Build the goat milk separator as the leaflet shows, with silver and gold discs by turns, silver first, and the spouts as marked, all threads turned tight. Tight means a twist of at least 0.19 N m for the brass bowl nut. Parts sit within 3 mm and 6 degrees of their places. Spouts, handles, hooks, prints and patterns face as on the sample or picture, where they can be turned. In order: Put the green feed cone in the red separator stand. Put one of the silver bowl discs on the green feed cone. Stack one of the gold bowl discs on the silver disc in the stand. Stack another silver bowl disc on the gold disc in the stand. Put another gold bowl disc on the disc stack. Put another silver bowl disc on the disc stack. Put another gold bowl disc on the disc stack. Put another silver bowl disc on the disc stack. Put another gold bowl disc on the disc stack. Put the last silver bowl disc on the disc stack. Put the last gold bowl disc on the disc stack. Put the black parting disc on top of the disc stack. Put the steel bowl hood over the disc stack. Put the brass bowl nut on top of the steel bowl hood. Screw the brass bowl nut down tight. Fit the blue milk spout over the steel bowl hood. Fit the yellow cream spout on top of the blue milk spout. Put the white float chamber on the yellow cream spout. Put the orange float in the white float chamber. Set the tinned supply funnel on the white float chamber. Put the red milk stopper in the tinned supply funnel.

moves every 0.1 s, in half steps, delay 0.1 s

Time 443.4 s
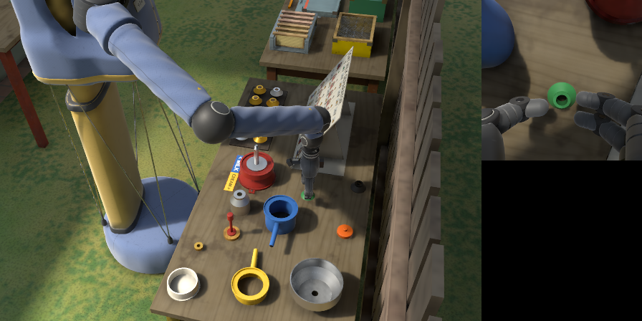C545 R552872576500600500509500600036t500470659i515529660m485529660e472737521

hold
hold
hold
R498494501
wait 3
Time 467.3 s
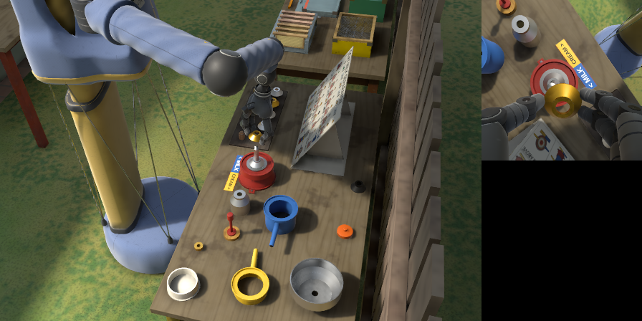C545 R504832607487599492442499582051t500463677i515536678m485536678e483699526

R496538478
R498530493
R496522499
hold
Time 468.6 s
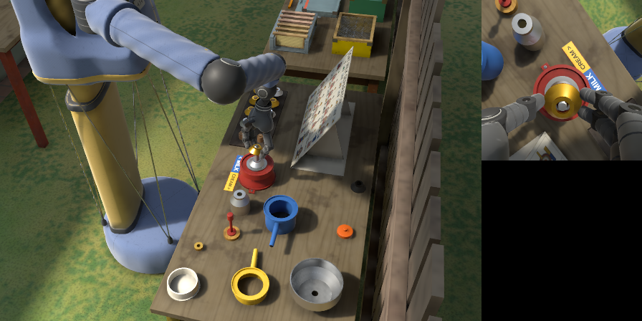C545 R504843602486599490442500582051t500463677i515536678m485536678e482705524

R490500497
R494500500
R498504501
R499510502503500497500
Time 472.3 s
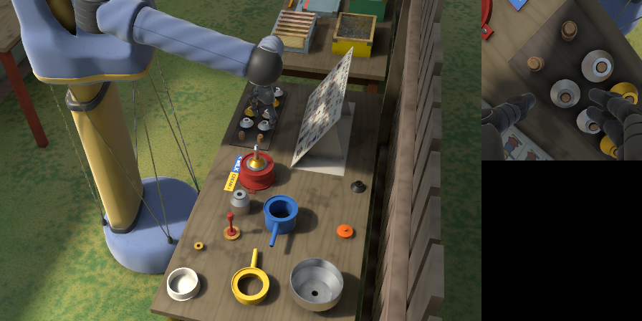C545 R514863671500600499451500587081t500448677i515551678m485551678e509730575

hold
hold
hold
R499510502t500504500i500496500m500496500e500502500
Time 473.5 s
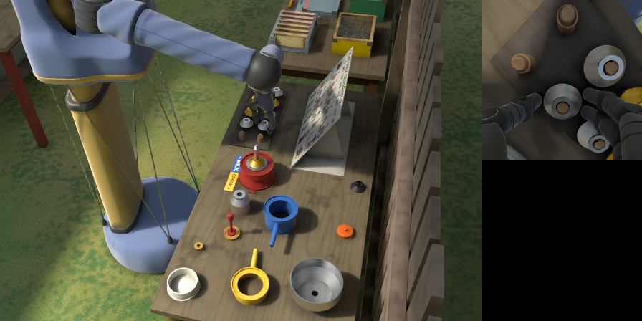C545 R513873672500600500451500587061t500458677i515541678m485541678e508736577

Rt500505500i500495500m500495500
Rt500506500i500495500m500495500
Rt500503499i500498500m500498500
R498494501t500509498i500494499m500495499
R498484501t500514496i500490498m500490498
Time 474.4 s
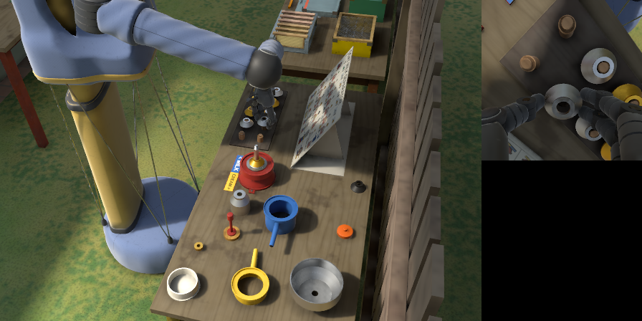C545 R513863671499600500451500587052t500463676i515537678m485537678e509729574

R494400463496500505500
R491404448496502505500
R490414429496502507500
R488428416496500507500e473444426
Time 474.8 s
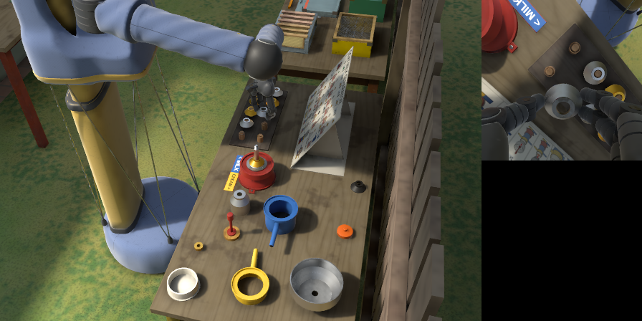C545 R512844660496600498452500588052t500463676i515537678m485537678e507716563

R486440407496500507500e466446420
R484454398496500507500e465432424
R483464394496500507500e460426425
R485470390496500507500
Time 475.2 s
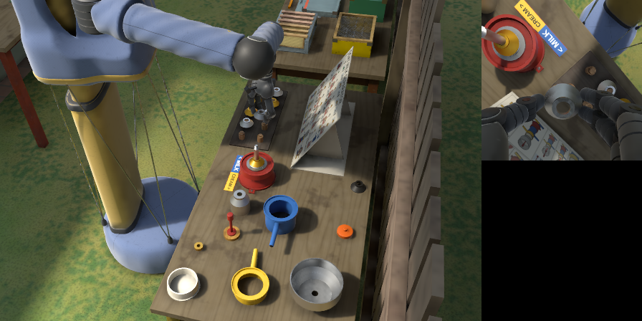C545 R509835642492600496452500588052t500463676i515537678m485537678e501706551

R485474388496500507500e444462416
R483488388494500507500
R485492390495500505500
R485506405496500505500
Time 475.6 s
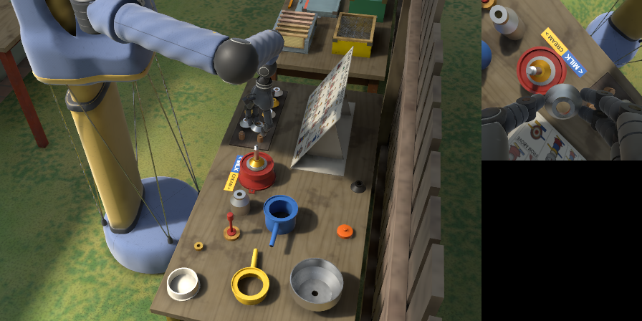C545 R506831618488599494452500588052t500463676i515537678m485537678e490697534

R486522422496500505500e460510456
R491536448496500505500e480514476
R496540470
R497532489
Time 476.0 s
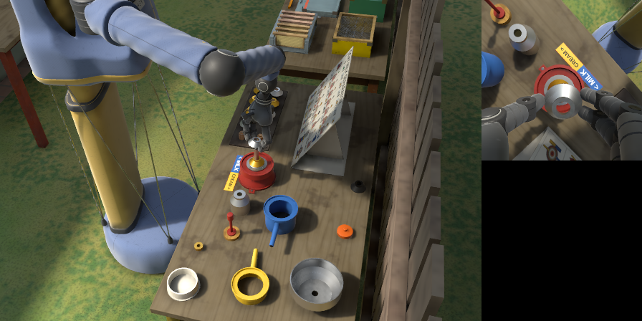C545 R504838602485599492452499588052t500463676i515537678m485537678e481699524

R496520499
R497508503
hold
R499496502
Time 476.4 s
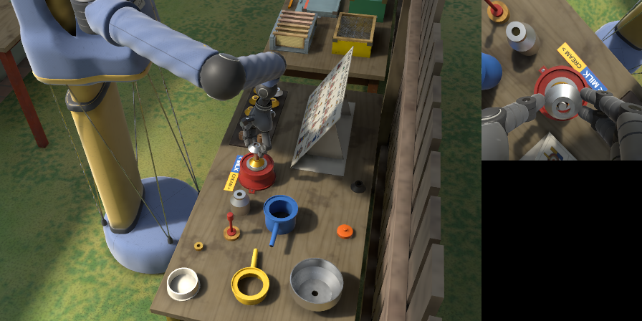C545 R504841602485598492452499588052t500463676i515537678m485537678e481701524

R499496502498500499500
hold
hold
R499506502
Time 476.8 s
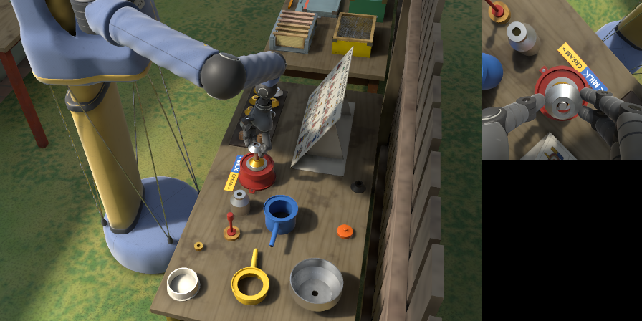C545 R504841602485598491452500588052t500463676i515537678m485537678e482701524

R501514502
R499514502
R498508501
R494504500
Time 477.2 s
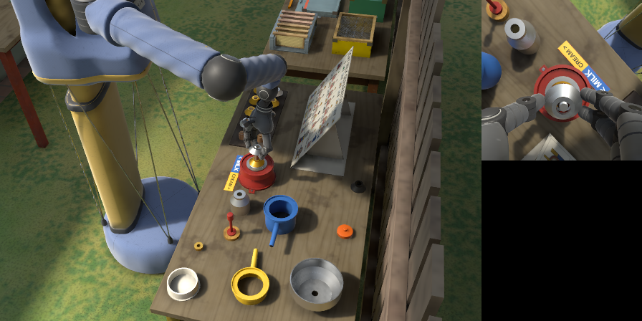C545 R504844602485598491452500588052t500463676i515537678m485537678e482703525

R490502499
R492502500
R496504501501500498500
R497510503504500495500
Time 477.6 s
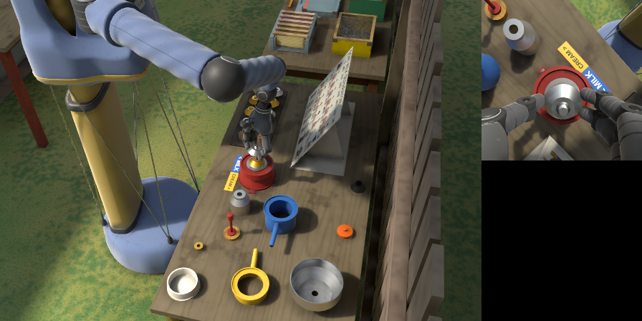C545 R503845601485599492452500588052t500463676i515537678m485537678e482704524

R499516504505500489500
R499524502508500486500
R499532502509500484500
R498536501509500484500e467528470
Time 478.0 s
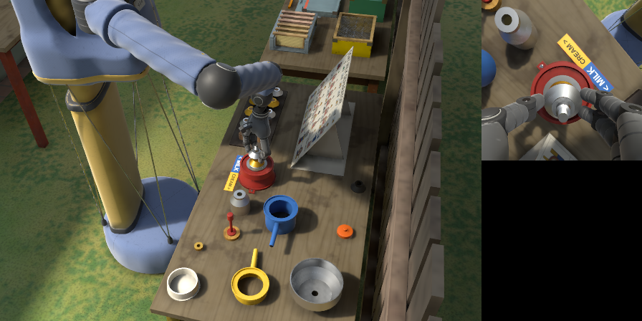C545 R504850602494600496452500588052t500463676i515537678m485537678e477708519

R499536502508500486500e471524476
R499526502e480518482
R498518501
hold
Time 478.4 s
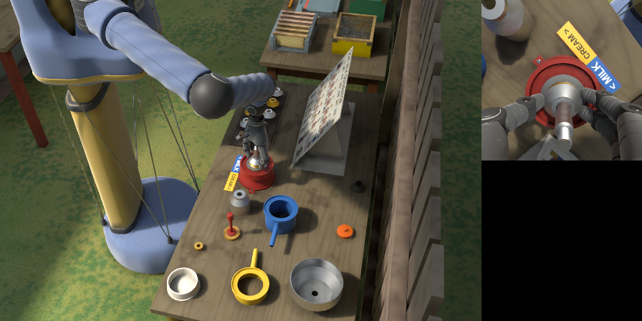C545 R504857602500600500452500588052t500463676i515537678m485537678e474712517

R499500502
hold
hold
R498498501t500511498i500491498m500491498
Rt500504499i500497499m500497499
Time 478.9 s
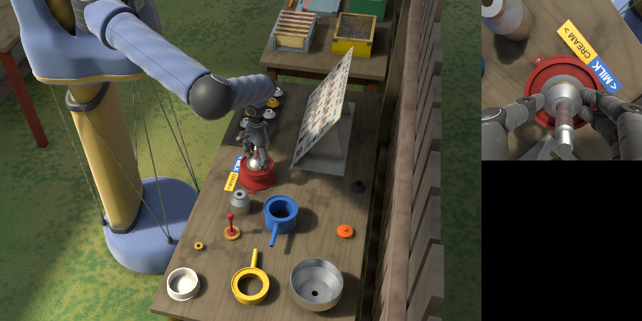C545 R504857602500600500452500588052t500462676i515537678m485537678e473712517

Rt500499500i500501500m500501500
R499492504t500498500i500502500m500502500
R498478506t500497500i500503500m500503500
R501464511500498500500t500496500i500504500m500504500
R509456529t500488500i500512500m500512500
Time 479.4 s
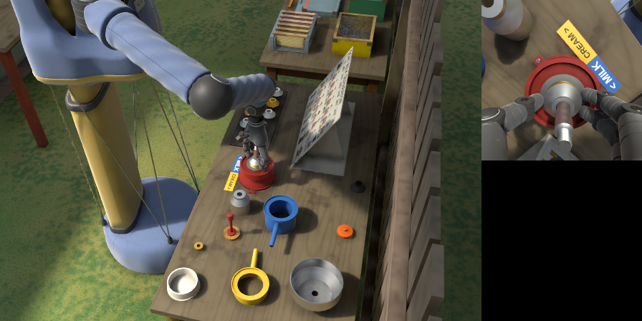C545 R504855602500600500452500588057t500460677i515540678m485539678e473710516

R518458555500496500500t500488500
R525470582t500491500e558490560
R531486600500496500500e570500577
R524500608500496500500e571514588
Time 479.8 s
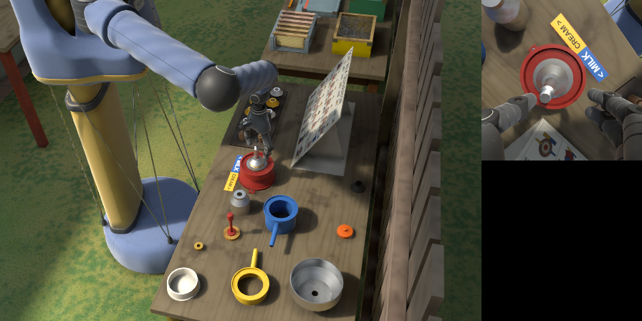C545 R508848612500600500450500587079t500448677i515550678m485550678e480708523

R513508611500496500500e567520589
R500512612500496500500
R494514614501494498500
R485514614e551532593
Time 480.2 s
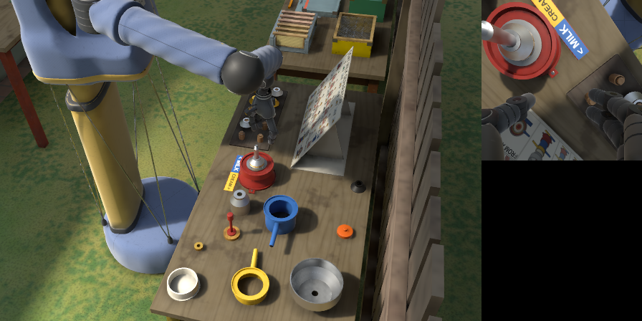C545 R512850634500600500448500585081t500448677i515551678m485551678e495711542

R481514613500496500500e548530596
R479514615500496500500e544530597
R475514613500494500500e540528598
R473516613501494498500e535530601
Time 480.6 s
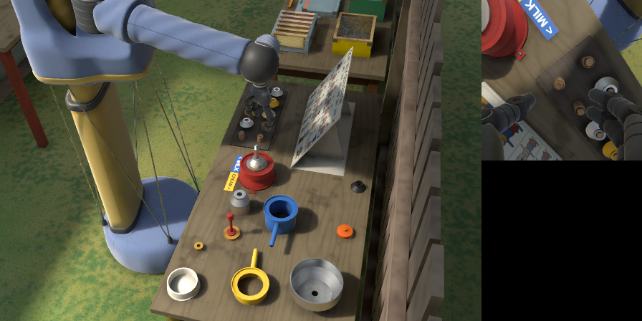C545 R509853658500600500445500583081t500448677i515551678m485551678e506717563

R472518610501496498500e529534599
R470520608500496500500e523536598
R471522604500496500500e518536594
R476528589502496501500e510536584
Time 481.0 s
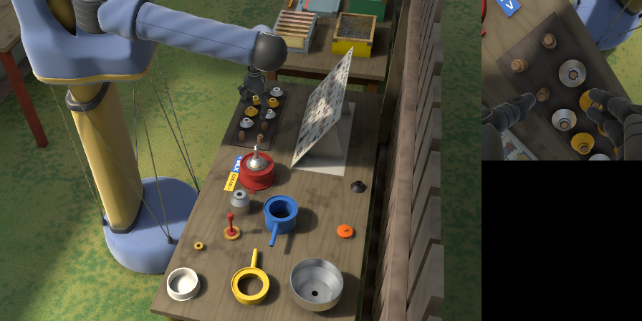C545 R503857681500600499442500581081t500448677i515551678m485551678e513723585

R481532569
R488526542501498498500
R494518521501498498500
R497506510
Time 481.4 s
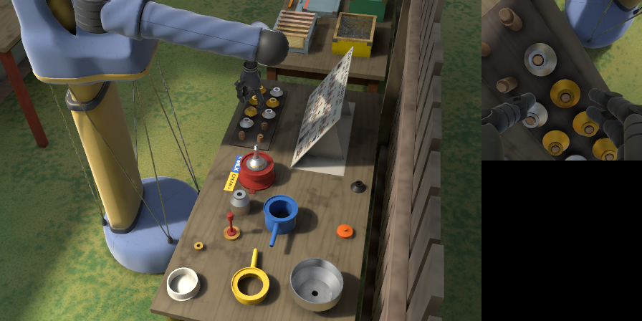C545 R500864696500600500440500580081t500448677i515551678m485551678e515731601

hold
hold
hold
hold
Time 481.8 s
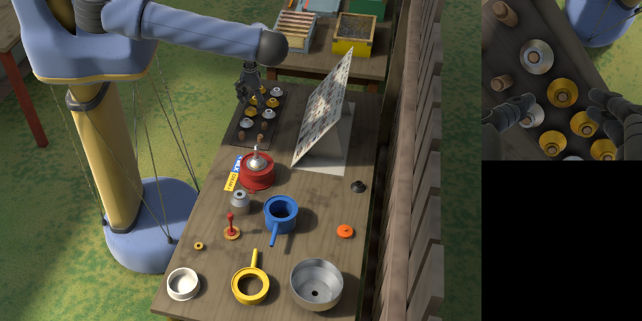C545 R499865697500600500440500580081t500448677i515551678m485551678e515731601

hold
R498500499
hold
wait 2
R498510501t500505500i500495500m500495500
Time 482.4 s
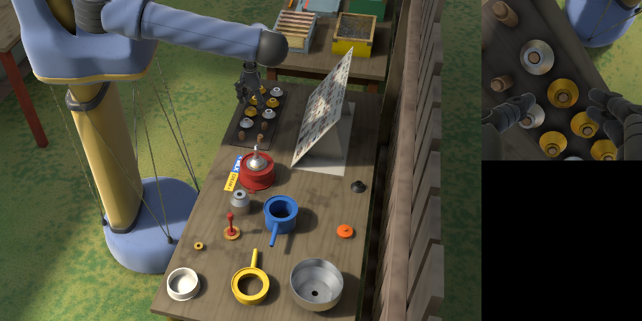C545 R499865696500600500440500580081t500448677i515551678m485551678e515731601

R496524501
R496532501t500505500i500495500m500495500
R497530503t500505500i500495500m500495500
R497524503t500505500i500495500m500495500
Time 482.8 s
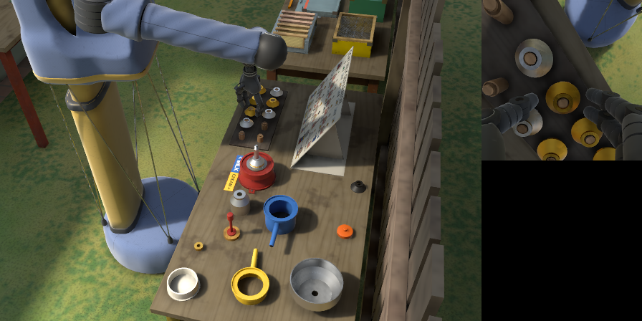C545 R499871696500600500440500580070t500453677i515546678m485546678e514736602

R498516501t500505500i500495500m500495500
R499506502t500505500i500495500m500495500
R499500502t500505500i500495500m500495500
Rt500505500i500495500m500495500
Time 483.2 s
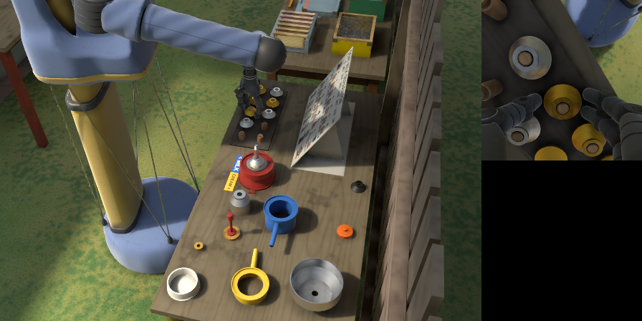C545 R499873696500600500440500580060t500458677i515541678m485541678e513737602

Rt500505500i500495500m500495500
Rt500505500i500495500m500495500
Rt500501500i500499500m500499500
R499496502t500506498i500496499m500496499
R498486501t500512497i500492498m500492498
R498474499t500516496i500489498m500488498
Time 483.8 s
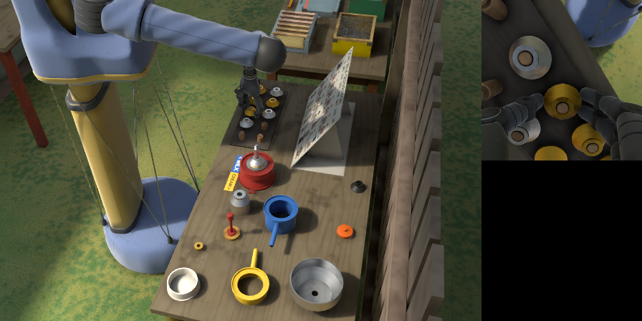C545 R499873696500600500440500580053t500462677i515537678m485537678e514737601

R500456485i500489498m500488498e506464485
R500444469498500501500t500515496i500488497e507452467
R502436447497500503500m500488497
R501436428496500505500
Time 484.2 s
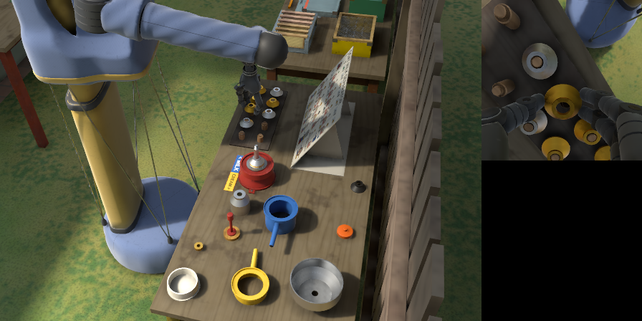C545 R499864692500600500440500580051t500463676i515536678m485537678e515728595

R505440414496500505500
R504446410496500505500
R505450408496500505500e482448414
R506452404495500505500
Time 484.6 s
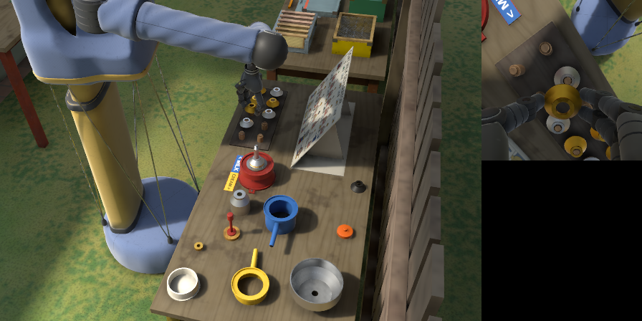C545 R500852673497600498440500580051t500463676i515536678m485536678e512718577

R506454404495500505500
R504456402495500505500
R504458402496500505500e462458411
R504460402496500505500e461454417
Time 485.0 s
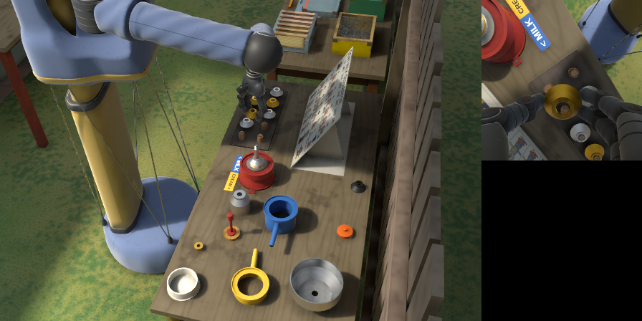C545 R501843653494600495439500580051t500463676i515536678m485536678e505708558

R504462402495500505500
R504462404495500505500
R506464402495500505500
R505468400496502505500
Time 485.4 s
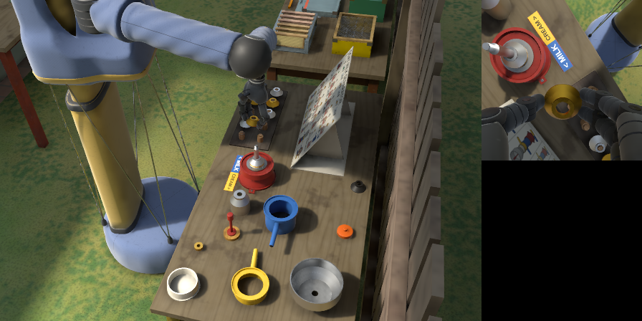C545 R502835631491599493440500580051t500463676i515536678m485536678e495700541

R503476397496500505500e443474426
R503484397495500505500e446474431
R503502414e456490449
R503520435495500503500
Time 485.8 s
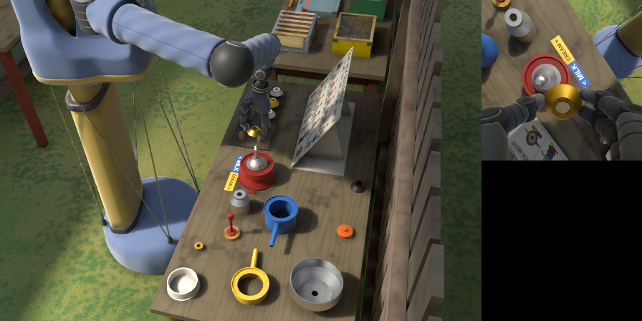C545 R503831610487599491440499580051t500463676i515536678m485536678e484695527

R501538459
R501538480
R500532494
R498520499
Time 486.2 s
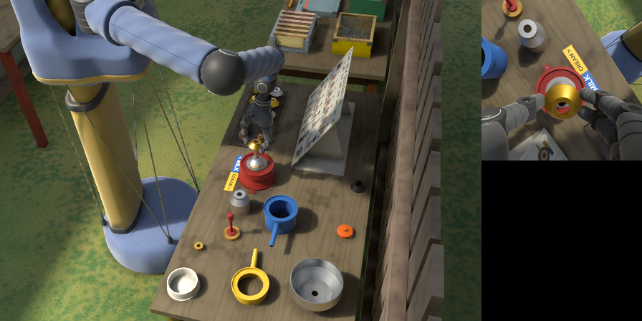C545 R504839602486598490440500580051t500463676i515536678m485536678e482700525

hold
hold
hold
hold
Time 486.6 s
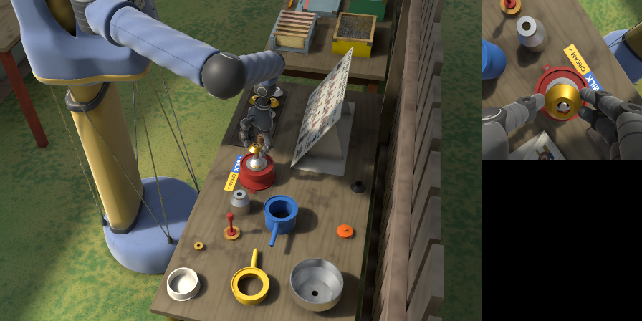C545 R504841601486599490440500580051t500463676i515536678m485536678e482701525

hold
R499496504
hold
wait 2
R499508504
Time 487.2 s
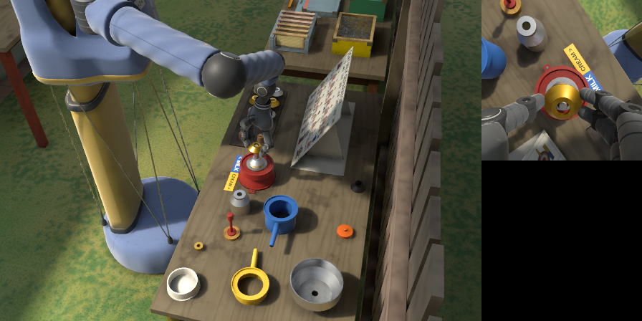C545 R504840602486599490440500580051t500463676i515536678m485536678e482701525

R499516504
R499516504
R498510501
R494504500
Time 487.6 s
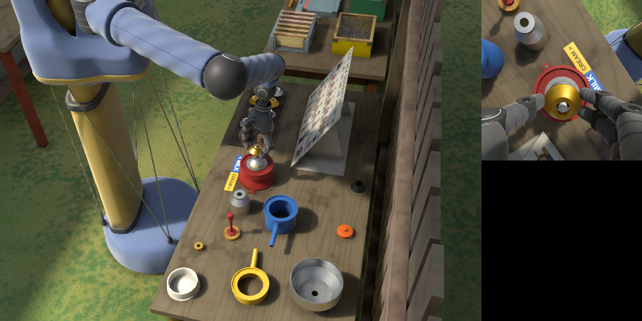C545 R504844602486599490440500580051t500463676i515536678m485536678e483703525

R492502498
R494502498
R496504501
R497510503503500497500
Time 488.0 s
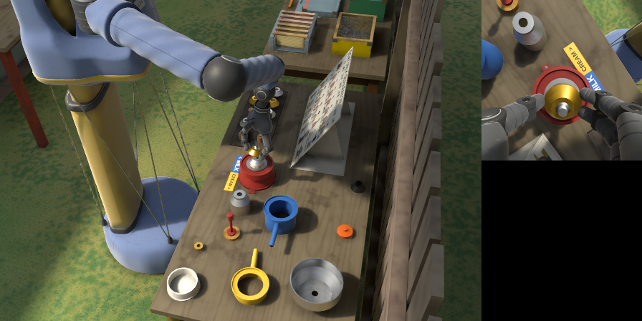C545 R503845601486599490440500580051t500463676i515536677m485536678e482704525

R499516504507500491500
R499522502510500486500e468514466
R499528502512500485500
R499532502511500484500
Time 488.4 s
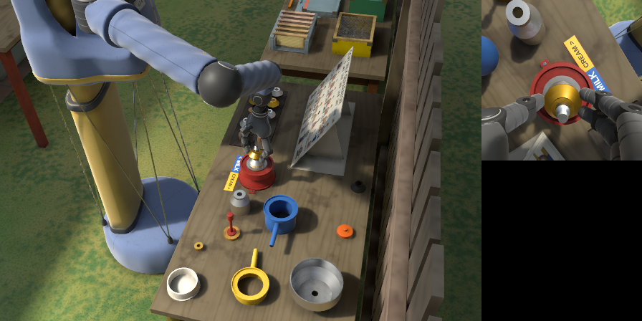C545 R504850602494600496440500580051t500463676i515536677m485536678e477707520

R497532503509500488500
R499522504507500491500
R499514502
R499506502
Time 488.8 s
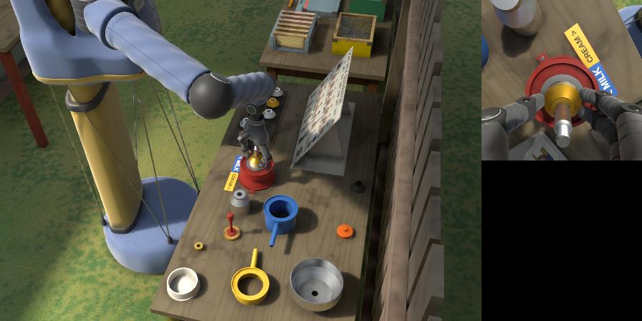C545 R504856602500600500440500580051t500463676i515536677m485536678e473711516

hold
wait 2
Rt500508498i500495499m500494499
Rt500499500i500499500m500499500
Rt500498500i500501500m500501500
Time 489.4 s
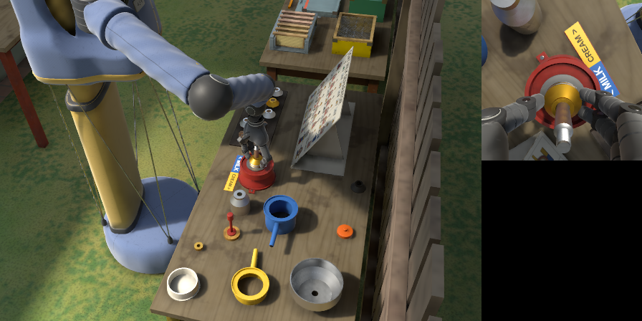C545 R504856602500600500440500580051t500462676i515536678m485537678e473712516

R499492504t500497500i500503500m500503500
R499480504t500497500i500504500m500504500
R500468508t500493500i500508500m500508500
R508458525t500488500i500512500m500512500
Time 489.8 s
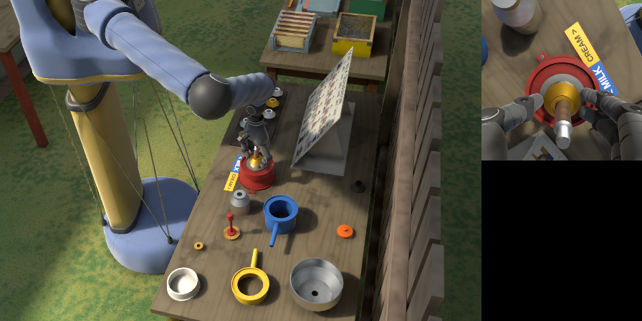C545 R504854602500600500440500580058t500459676i515539678m485540678e473710516

R516456548e531480529
R521470574i500507500e554490554
R524486594e566500570
R518504602e568516579
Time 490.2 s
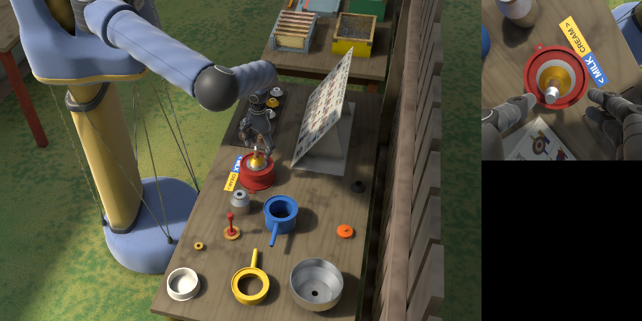C545 R508847613500600500440500580080t500448676i515550678m485550678e483707526

R504512605e564526584
R489518607e558534582
R480518604e552534583
R471518604e548532582
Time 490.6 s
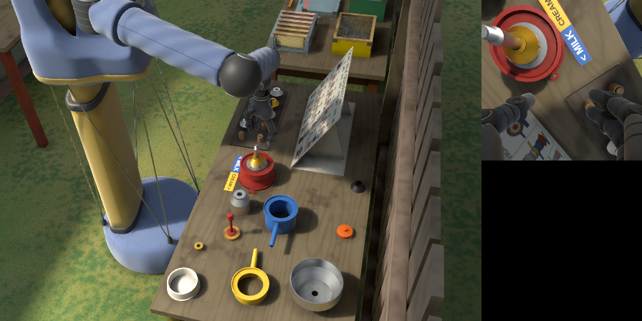C545 R509850632500600500440500580080t500448676i515550678m485551678e494711539

R466518603e545532585
R464520602
R464520600
R460524599
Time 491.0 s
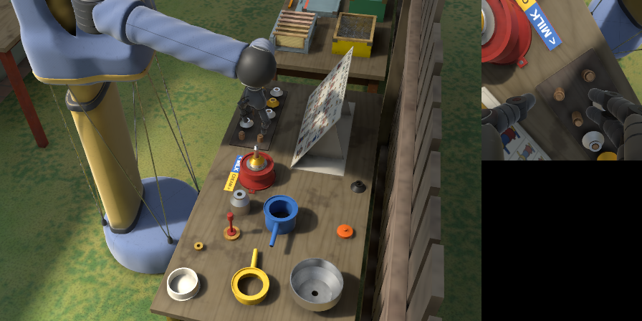C545 R502855656500600500440500580080t500448676i515551678m485551678e506720563

R462526593e526542586
R469530576e519538576
R475532560e512534555
R484528537
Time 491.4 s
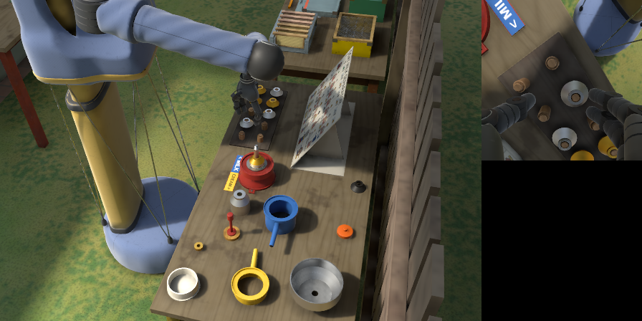C545 R495861673500600500440500580080t500448676i515551678m485551678e511728580

R491518518
R496506507
hold
hold
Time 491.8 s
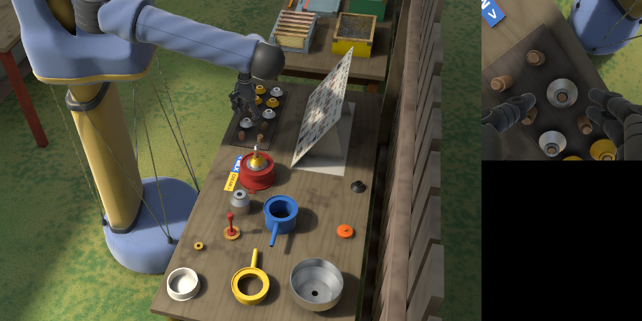C545 R494865677500600500440500580080t500448676i515551678m485551678e511731582

hold
R499512502t500505500i500495500m500495500
R500524500
R498532499t500505500i500495500m500495500
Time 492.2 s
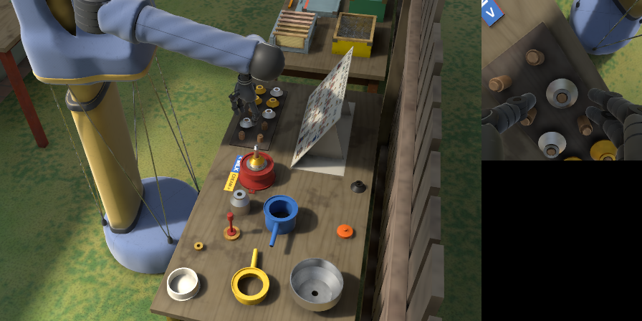C545 R494867677500600500440500580074t500451676i515548678m485548678e511733582

R498530501t500505500i500495500m500495500
R498526501t500505500i500495500m500495500
R498518501t500505500i500495500m500495500
R498508501t500505500i500495500m500495500
